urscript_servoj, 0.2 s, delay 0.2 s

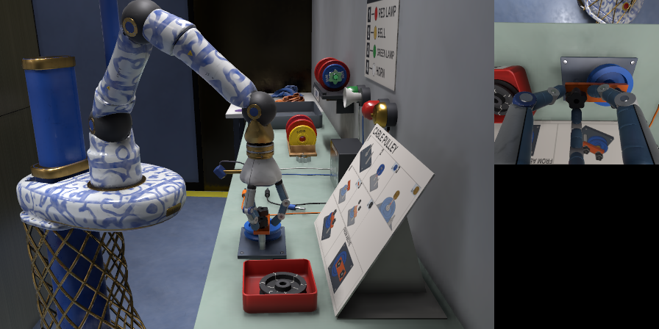R joints 21 36 25 99 -19 49 -77, 537 -22 931, 0 0 -100, 1 100 0, 39, tips 0 -28 147, 24 14 147, -24 14 147. Torso joints 555. Base. Camera 1038 -883 1345, -51 82 -27, 85 52 -3
servoj([0.3682, 0.6248, 0.4345, 1.7361, -0.3361, 0.8548, -1.3405])
rq_move(184)
set_thumb([0.000, -0.028, 0.147])
set_index([0.024, 0.014, 0.147])
set_middle([-0.024, 0.014, 0.147])
set_torso([0.555])
set_base([0.000, 0.000, 0.0000])

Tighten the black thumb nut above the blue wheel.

servoj([0.5199, 0.6768, 0.6476, 1.7402, -0.5054, 0.8946, -2.1254])
rq_move(185)
set_base([0.000, 0.000, 0.0003])
